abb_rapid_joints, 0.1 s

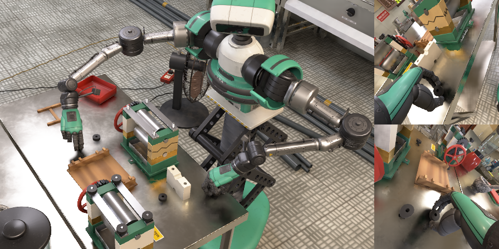R joints 91 33 -97 51 126 -58 -64, 646 -181 16, 0 0 -100, 36 93 0, 28, tips 15 26 124, 24 69 126, 6 68 126, -10 43 56, -22 42 51. L joints 114 107 -124 136 76 -44 -5, 359 295 16, 0 0 -100, -83 57 0, 29, tips 15 -25 124, 24 -69 126, 6 -69 125, -10 -43 56, -22 -42 51. Torso joints 239. Base. Camera 1174 1072 1183, -50 -60 -62, -80 60 7
T_ROB_R: MoveAbsJ [91.4,32.9,-97.4,50.9,126.1,-57.7,-63.6], vmax, fine, tool0;
T_ROB_R: g_MoveTo 28.2;
T_ROB_R: Set_thumb [14.9,25.6,124.4];
T_ROB_R: Set_index [23.9,69.4,125.5];
T_ROB_R: Set_middle [5.7,68.2,125.6];
T_ROB_R: Set_ring [-9.7,43.0,55.9];
T_ROB_R: Set_little [-21.8,41.7,51.2];
T_ROB_L: MoveAbsJ [114.1,107.4,-124.3,135.5,76.4,-44.1,-5.0], vmax, fine, tool0;
T_ROB_L: g_MoveTo 28.6;
T_ROB_L: Set_thumb [15.2,-25.4,124.5];
T_ROB_L: Set_index [24.3,-68.6,125.6];
T_ROB_L: Set_middle [6.4,-69.3,125.0];
T_ROB_L: Set_ring [-10.0,-43.2,55.9];
T_ROB_L: Set_little [-22.0,-41.9,51.1];
Set_torso [238.8];
Set_base [0.0,0.0,0.0];

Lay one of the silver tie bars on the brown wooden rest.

T_ROB_R: g_MoveTo 34.0;
T_ROB_R: Set_thumb [14.9,22.4,124.4];
T_ROB_R: Set_index [23.9,71.1,125.5];
T_ROB_R: Set_middle [5.7,71.7,125.6];
T_ROB_R: Set_ring [-9.7,40.8,60.1];
T_ROB_R: Set_little [-20.8,39.6,55.4];
T_ROB_L: g_MoveTo 34.8;
T_ROB_L: Set_thumb [15.2,-21.6,124.5];
T_ROB_L: Set_index [24.3,-70.3,125.6];
T_ROB_L: Set_middle [6.4,-71.4,125.0];
T_ROB_L: Set_ring [-10.0,-41.5,61.5];
T_ROB_L: Set_little [-21.5,-40.3,54.8];
Set_base [0.1,-0.1,0.0];
